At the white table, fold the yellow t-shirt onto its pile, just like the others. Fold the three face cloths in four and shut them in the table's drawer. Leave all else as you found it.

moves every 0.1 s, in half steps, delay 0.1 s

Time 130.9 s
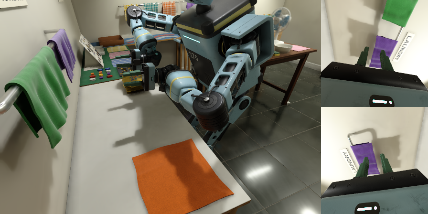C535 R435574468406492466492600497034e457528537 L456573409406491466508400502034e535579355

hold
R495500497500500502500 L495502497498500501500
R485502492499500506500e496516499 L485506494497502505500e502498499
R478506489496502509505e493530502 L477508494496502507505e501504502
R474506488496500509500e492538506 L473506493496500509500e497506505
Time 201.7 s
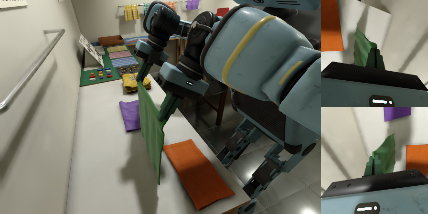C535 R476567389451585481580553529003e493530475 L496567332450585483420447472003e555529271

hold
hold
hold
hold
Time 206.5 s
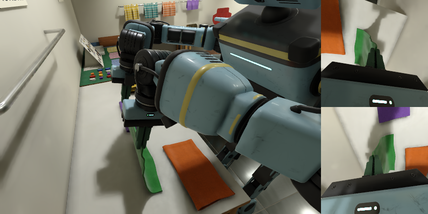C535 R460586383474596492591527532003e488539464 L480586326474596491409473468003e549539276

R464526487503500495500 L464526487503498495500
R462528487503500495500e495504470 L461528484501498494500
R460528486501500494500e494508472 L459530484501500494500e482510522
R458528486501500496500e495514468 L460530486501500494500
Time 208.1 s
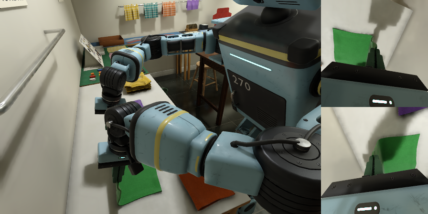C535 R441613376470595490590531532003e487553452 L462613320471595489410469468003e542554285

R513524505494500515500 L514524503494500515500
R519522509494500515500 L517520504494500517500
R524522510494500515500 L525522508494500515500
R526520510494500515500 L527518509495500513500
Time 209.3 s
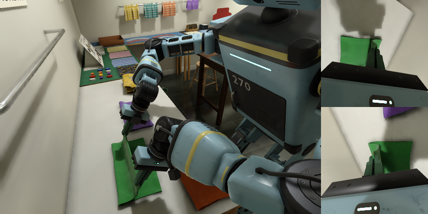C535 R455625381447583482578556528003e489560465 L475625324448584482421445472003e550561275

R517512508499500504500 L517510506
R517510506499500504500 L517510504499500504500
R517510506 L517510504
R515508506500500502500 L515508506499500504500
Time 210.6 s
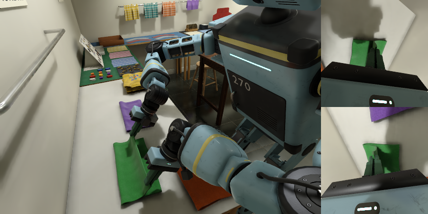C535 R462630384444580480576560527003e491564469 L482630327444580479424440473003e551564275

R517516506499502504500 L517516506497500503500
R519520509 L519520507
R519518509500500502500 L517518508500500502500
R519518509 L517518508
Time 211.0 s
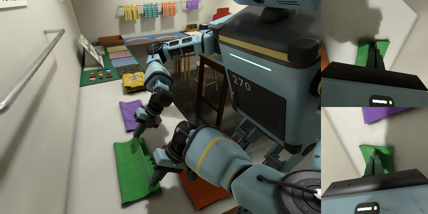C535 R466633385442579480574562526003e491566470 L486633329443579479425439474003e551567275

R517520508 L517518506
R513518505 L515516506
R511514505 L513514505
R511512505 L510512502
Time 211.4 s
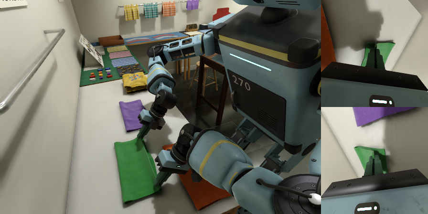C535 R469637387442579480574562526003e492569471 L489637330442579479426439474003e552570275

R509510504 L508510502
hold
L502502500
hold
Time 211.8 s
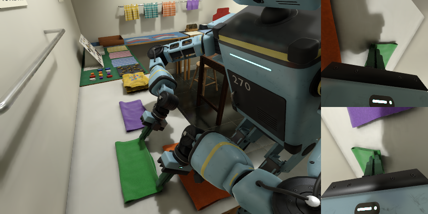C535 R471639387442579480574562526003e492570471 L491639331442579479426439474003e552571275

hold
R500500502500500500514 L500498500500500502514
R500500502502500500507 L500496500500500502508
R498498500 L500496500
R499496498500500500503 L498496500
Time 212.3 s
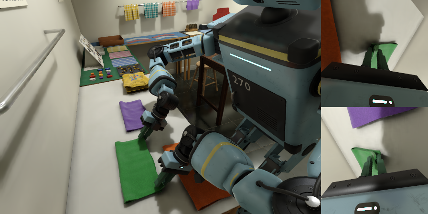C535 R471639388442579480574562526012e492570471 L491639331442579479426438474017e553571275

R499494498 L498496500
R498496500 L498496500
R498498500 L498496500500500500504
R500498500 L500498500500500500505
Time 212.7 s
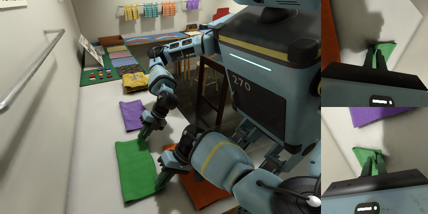C535 R470638387442579480574562526015e492570471 L491638331442579479426438474011e552571275

R508496502 L508496502
R515494506500500500505 L515494506
R519492507 L519492507
R520488509 L520488509500500500504
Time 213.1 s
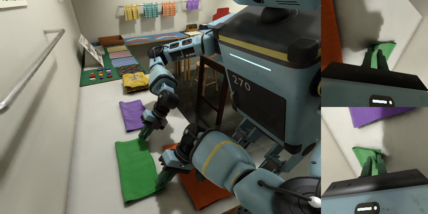C535 R472637388442579480574562526019e492570471 L492637331442578479426438474016e553570275

R520482509500500498500 L521482507500500498500
R521476507501500496503 L521476507501500496504
R519470505504500493500e495476503 L519470507502500492500e495476495
R517466506505500489504e493468502 L517464506503500488503
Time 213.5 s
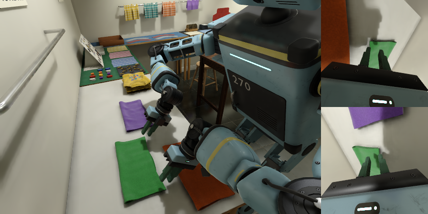C535 R476633389443579480575561527023e493568473 L497634333443579479425439473024e553569274

R513462505505500489500 L513462505505500489500
R511462505505500487500 L509462504505500489503
R508464502505500487500 L508464502503500486500
R504464501503500488504 L506464501503500486500
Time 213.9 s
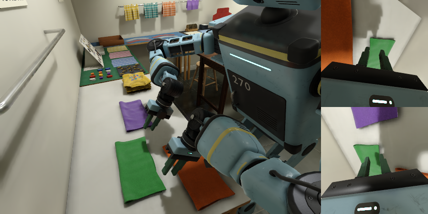C535 R480626390450585483580553529027e492562474 L500626334449584482421446472030e553563273

R504468501502500490500 L504470501505500489500
R504472501504500491500 L502474500504500491503
R502476500504500491500 L500476500502500490500
R500480500502500492500 L500478502502500492500
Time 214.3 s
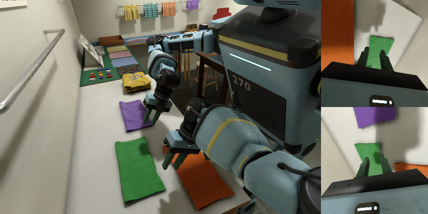C535 R480619391456589485584546530031e491557474 L501619334457589484416454470033e553559272

R500488500501500494500
R500496500500500498505
hold
R500502500500500500497
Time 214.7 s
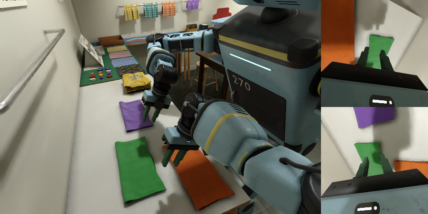C535 R480616391460591486585542530036e491556474 L501616334460590485415457470033e552557272

L500500500
hold
hold
B497501500
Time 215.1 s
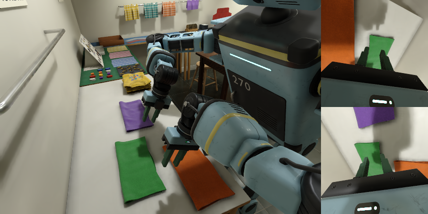C535 R480616391460591486585542530033e491556474 L501616334460590485415457470033e552557272

B486505500
B472510500
B459515500
B450518500
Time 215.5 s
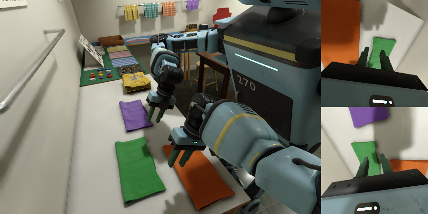C535 R488617391461591486586542530033e497556474 L508616334460591485415457470033e558557272

B446520500
B448519500
B454517500
L498500500 B464513500
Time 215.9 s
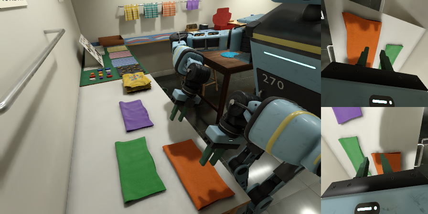C535 R513616391460591486585542530033e520556474 L533616334460590485415457470033e582557272

B477508500
hold
hold
hold
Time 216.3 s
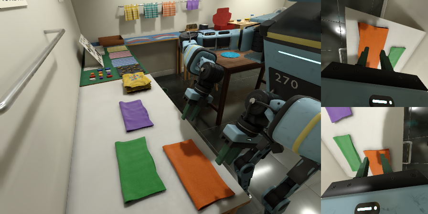C535 R522616391460590486585543530033e532556474 L543616334459590485415457470033e594557272

hold
hold
hold
hold
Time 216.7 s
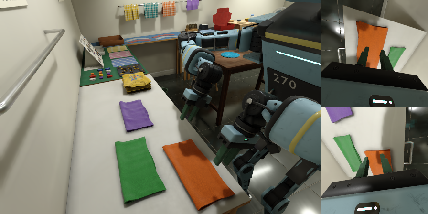C535 R521616391460591486585542530033e531556474 L542616334460590485415457470033e593557272

hold
hold
R504500501
R516502500
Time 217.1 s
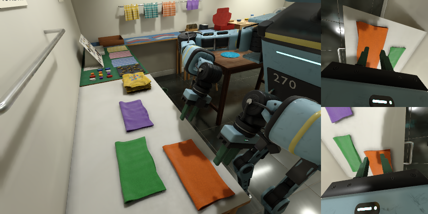C535 R521616391460591486585542530033e532556474 L541616334460590485415457470033e593557272

R531506501
R539510501
R541512500500500498500
R544514498
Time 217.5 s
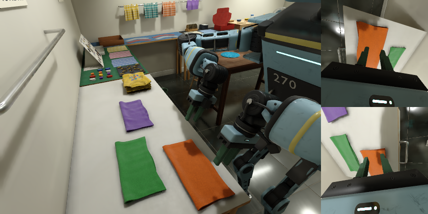C535 R528617391460591486585542530033e532557473 L541616334460590485415457470033e593557272

R544516498500500500504
R546518497500500500500
R547520495500500498500
R547522493
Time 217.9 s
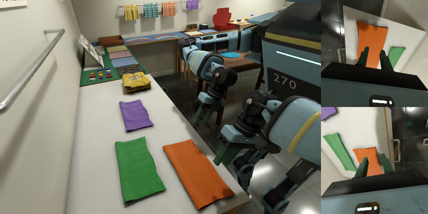C535 R539622390461591486586541530037e531562468 L541616334460590485415457470033e593557272

R549526491e495520468
R548530489500500502500
R548532487499500506500
R549536483496500507500
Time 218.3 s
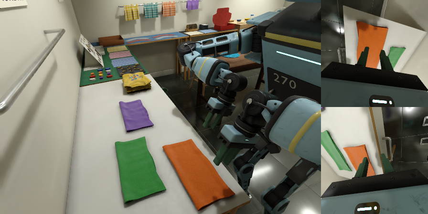C535 R548627388460591486585542530037e530566463 L541616334460590485415457470033e593557272

R548540481496500507500
R539544483498500508500
R531546483498500508500
R520544486498500508500
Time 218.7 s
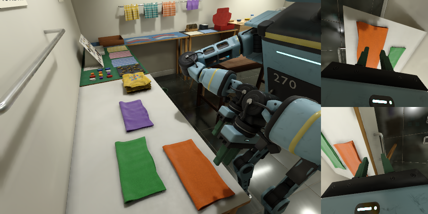C535 R557636384455588484583548529037e532576452 L542616334460590485415457470033e593557272

R509542490496500507500
R502542492496500507500e510522486
R501544494496500507500e510520486
R499542496498500508500
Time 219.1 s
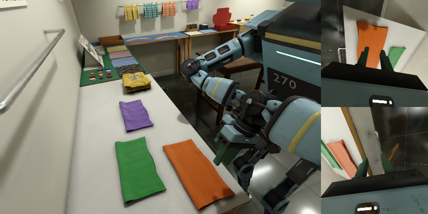C535 R559645382450585482580553528037e534583447 L541616334460590485415457470033e593557272

R499540496498500508500
R499540496498500508500
R497536497497498505500
R498522500
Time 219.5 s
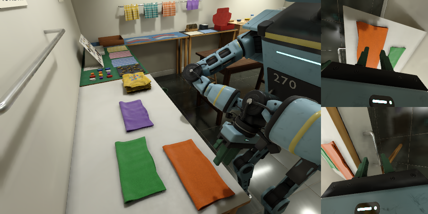C535 R559654381445581481577558527037e537588445 L541616334460590485415457470033e593557272

hold
hold
hold
R495508497500502500503
R491516496500502500497
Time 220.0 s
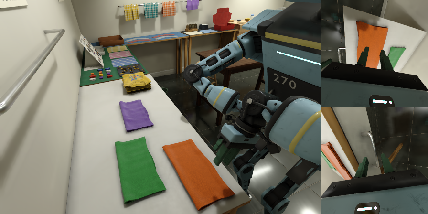C535 R559656381445581480576559527037e538589446 L541616334460590485415457470033e593557272

R487522495
R485524494
R483526494
R483528494500500500497
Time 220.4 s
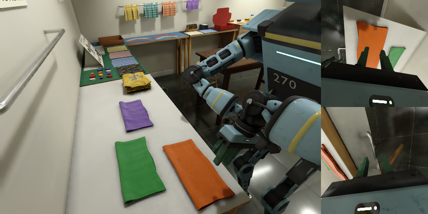C535 R556661380445581481577559526034e538590446 L541616334460590485415457470033e593557272

R485528494e501502494
R485526494500500500497
R487522495
R491518496
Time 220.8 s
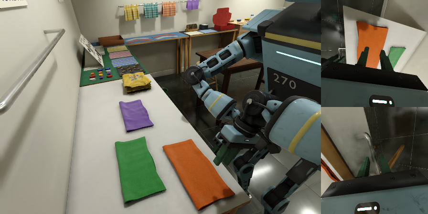C535 R552667378444581481577559526028e539591445 L541616334460590485415457470033e593557272

R494510499
hold
hold
R500500500500500500497
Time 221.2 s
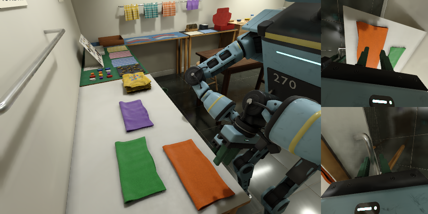C535 R551668378445581481577559526028e539592445 L541616334460590485415457470033e593557272

hold
R500500500500500500497
hold
R500500500500500500497
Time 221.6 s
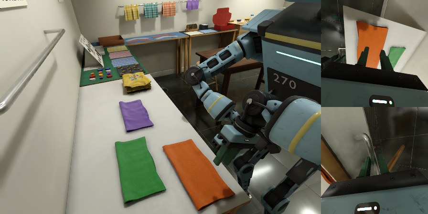C535 R551668378445581481577559526023e539592445 L541616334460590485415457470033e593557272

hold
R500500500502500500497
hold
R500500498500500500497
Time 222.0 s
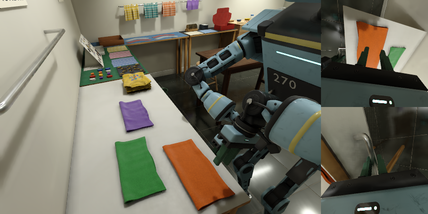C535 R551668378444581481576559527017e539592445 L541616334460590485415457470033e593557272

hold
R500500500500500500497
hold
R502500500500500500497
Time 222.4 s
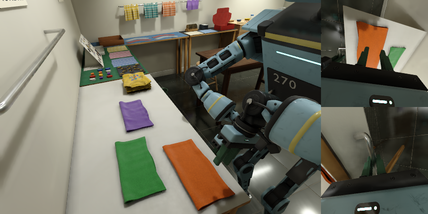C535 R551668378444581481576559527012e539592445 L541616334460590485415457470033e593557272

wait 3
R503500503
R505500503498500500500
R509500506
R513500507498502500500
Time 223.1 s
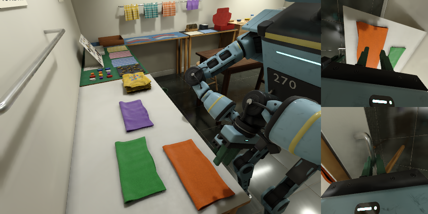C535 R552668378444581480576559528012e539592445 L541616334460590485415457470033e593557272

R513500507
R513500507
R513502507499502498500
R515502508
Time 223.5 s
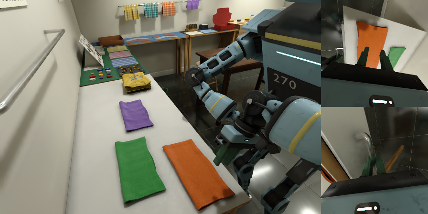C535 R554668379444581480576559527012e540593445 L541616334460590485415457470033e593557272

R515502508501502496500
R513502507501502494500
R513502507
R515502508499502494500
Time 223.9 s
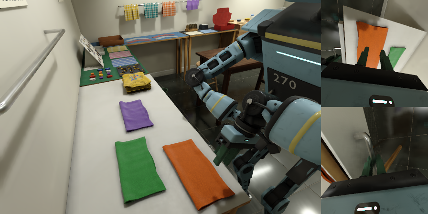C535 R557668380446582481577557528012e540594445 L541616334460590485415457470033e593557272

R515502508501502494500
R515502508501502494500
R515502508501502494500
R515502508499502494500e498498501
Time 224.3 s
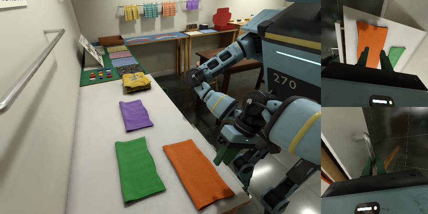C535 R559668381449584482579555528012e540594446 L541616334460590485415457470033e593557272

R515502508499502494500
R515502508501500494500
R515502508501502494500
R515502508501502494500
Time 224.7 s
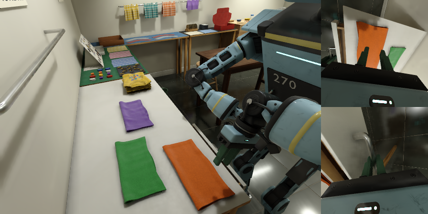C535 R561668382451586483580552529012e540594446 L541616334460590485415457470033e593557272

R515502508501502494500
R515502508499502494500
R515502506499502494500
R515502506501502494500
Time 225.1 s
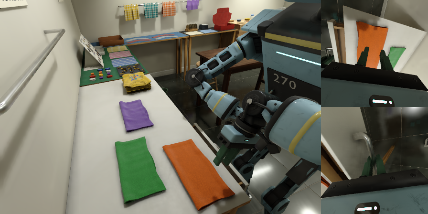C535 R564668383454587484582549529012e540594446 L541616334460590485415457470033e593557272

R515502506501502494500
R515502506501502494500
R515502506499502494500
R515502506499500494500
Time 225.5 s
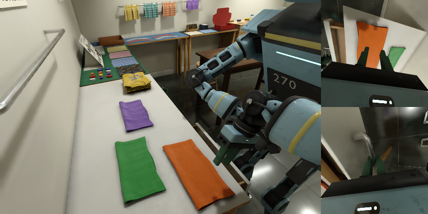C535 R566668384457589485584546530012e541595446 L541616334460590485415457470033e593557272

R515502506501500494500
R515502506501502494500
R515502506500502492500
R515502506
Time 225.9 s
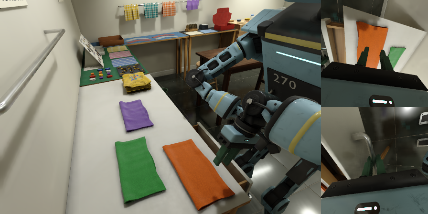C535 R569669385460591486585542531012e541595447 L541616334460590485415457470033e593557272

R515502506501502494500
R515502506501502494500
R515502506501502494500
R515502506501502494500
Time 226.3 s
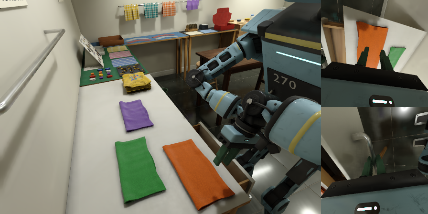C535 R572669386463592487587539531012e542596447 L541616334460590485415457470033e593557272

R515502506499502494500
R515502506499502494500e500498502
R515502506501502494500
R515502506501502494500
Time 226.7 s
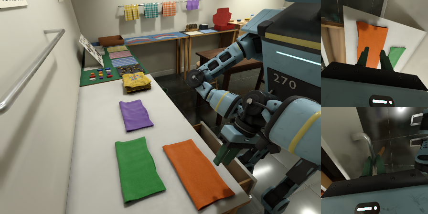C535 R574669386466593488588536531012e542596447 L541616334460590485415457470033e593557272

R515502506502502492500
R515502506
R515502506499500494500
R517502506499500494500
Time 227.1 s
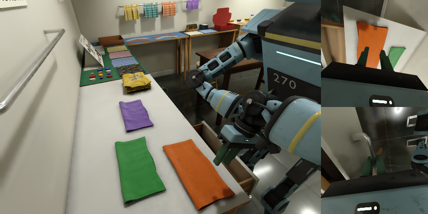C535 R577669387469594489589533532012e542596447 L541616334460590485415457470033e593557272

R515502506501502494500
R515502506501502494500
R515502506501502494500
R515502506501502494500
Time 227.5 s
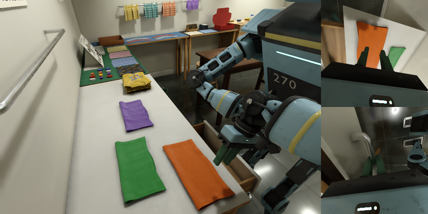C535 R580669389473596491590529532012e542597447 L541616334460590485415457470033e593557272

R516502504501502494500
R516502504499502494500
R516502504500502492500
R516502504
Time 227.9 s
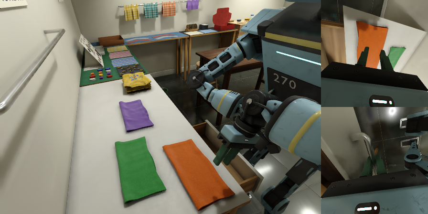C535 R582669389475597491591526532012e543597448 L541616334460590485415457470033e593557272

R516502504501502494500
R516502504501502494500
R516502504499502494500
R517502504499502494500
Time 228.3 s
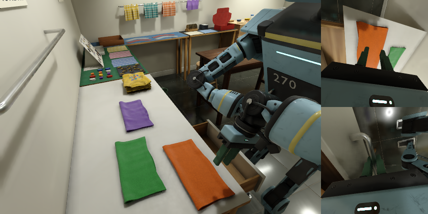C535 R584669390478597493592523533012e543598448 L541616334460590485415457470033e593557272

R516502504501502494500
R516502504501502494500
R516502504499502494500
R516502504500502492500
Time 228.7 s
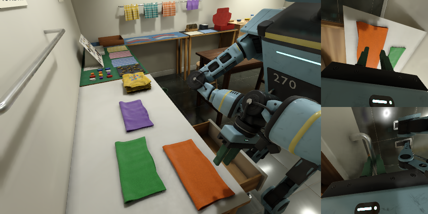C535 R587669391482598494593519533012e544599448 L541616334460590485415457470033e593557272

R516502504
R516502504501502494500e500500498
R516502504501502494500
R514502503501502494500
